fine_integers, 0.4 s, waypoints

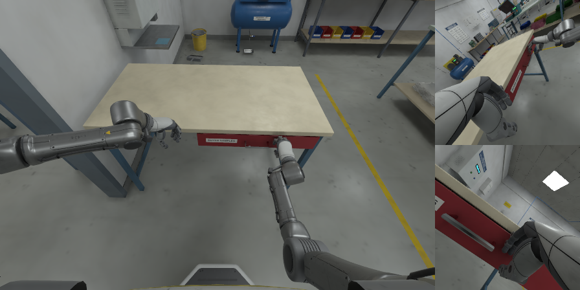R 730 -310 739, 64 -3 -76, 76 -4 65, 27, tips 15 30 134, 25 71 135, 7 76 137, -11 72 132. L 619 192 913, 0 0 -100, -73 68 -1, 35, tips 14 -25 134, 25 -76 135, 7 -77 135, -11 -77 131. Base. Head 0 50. Camera 132 1 1485, 64 0 -77, 0 -100 0
73010,-30981,73950,18550,17663,6527,2721,1522,3005,13382,2483,7055,13520,693,7637,13680,-1109,7178,13175,61885,19204,91334,-12552,28791,-86,3529,1439,-2500,13381,2464,-7638,13512,675,-7660,13521,-1137,-7687,13107,0,0,0,-13,8775

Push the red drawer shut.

66598,-30847,75865,18533,17717,6472,2571,1535,2992,13385,2482,7062,13523,653,7181,13526,-1113,7194,13180,61827,19239,91372,-12550,28780,-85,3568,1407,-2514,13379,2462,-7643,13510,673,-7709,13535,-1134,-7691,13104,21,2,2,-12,8769
